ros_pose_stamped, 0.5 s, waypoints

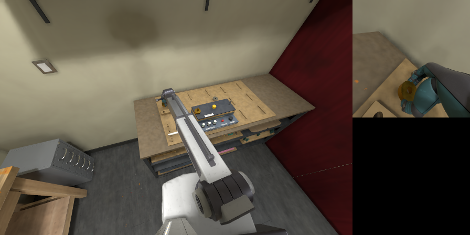R 774 200 888, -1 -1 -100, 97 24 -2, 42, tips 15 17 122, 24 74 123, 6 74 123, -8 28 67, -16 30 58. Base. Camera 29 165 1658, 60 -6 -80, -9 -100 0
pose: {position: {x: 0.7741, y: 0.1998, z: 0.8884}, orientation: {x: -0.616, y: -0.787, z: 0.008, w: 0.002}}
gripper: {position: 0.0417}
thumb: {thumb_x: 0.0153, thumb_y: 0.0173, thumb_z: 0.1218}
index: {index_x: 0.0235, index_y: 0.0745, index_z: 0.1230}
middle: {middle_x: 0.0059, middle_y: 0.0736, middle_z: 0.1232}
ring: {ring_x: -0.0079, ring_y: 0.0278, ring_z: 0.0670}
little: {little_x: -0.0163, little_y: 0.0302, little_z: 0.0580}
base: {forward: 0.0000, left: 0.0000, turn_left: 0.000}

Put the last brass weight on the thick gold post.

pose: {position: {x: 0.7198, y: 0.1056, z: 0.9374}, orientation: {x: -0.552, y: -0.834, z: 0.009, w: 0.002}}
gripper: {position: 0.0267}
thumb: {thumb_x: 0.0162, thumb_y: 0.0354, thumb_z: 0.1177}
index: {index_x: 0.0225, index_y: 0.0653, index_z: 0.1219}
middle: {middle_x: 0.0059, middle_y: 0.0634, middle_z: 0.1206}
ring: {ring_x: -0.0079, ring_y: 0.0278, ring_z: 0.0640}
little: {little_x: -0.0163, little_y: 0.0312, little_z: 0.0570}
base: {forward: 0.0000, left: 0.0001, turn_left: 0.000}
